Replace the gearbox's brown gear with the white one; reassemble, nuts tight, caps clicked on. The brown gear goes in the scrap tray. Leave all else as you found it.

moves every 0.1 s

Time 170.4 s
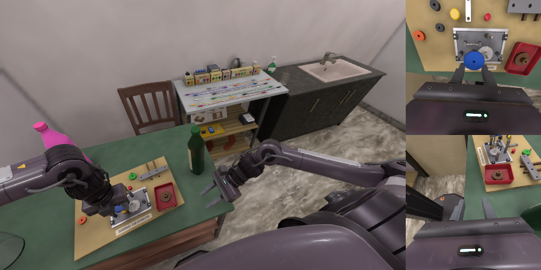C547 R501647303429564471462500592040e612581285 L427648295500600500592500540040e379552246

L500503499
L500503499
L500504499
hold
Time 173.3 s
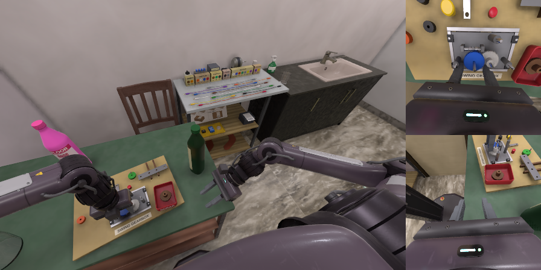C547 R501645303429564471462500592040e612580285 L426658295500600500592500540046e380557247

L500497499
L500491499
L500482499
L500473499
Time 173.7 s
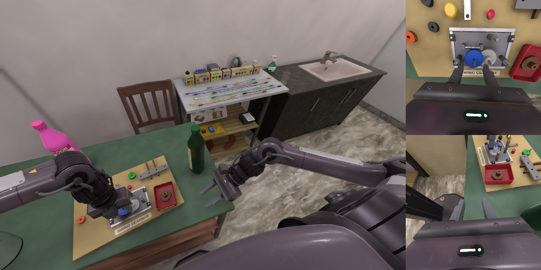C547 R501645303429564471462500592040e612580285 L427652295500600500592500540046e379556246

L499469499500500500492e497484496
L492477498500501500500e498486494
L483489497500503500500
L468497496500507500500
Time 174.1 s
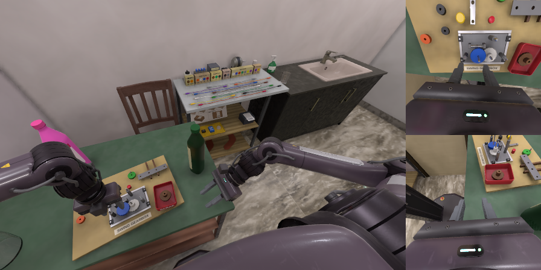C547 R501645303429564471462500592040e612580286 L421644295500600500593500537040e377550242

L455499495500510500500
L448502493500513500500
L446506493500515500500e492498474
L449515494500515500500e495500482
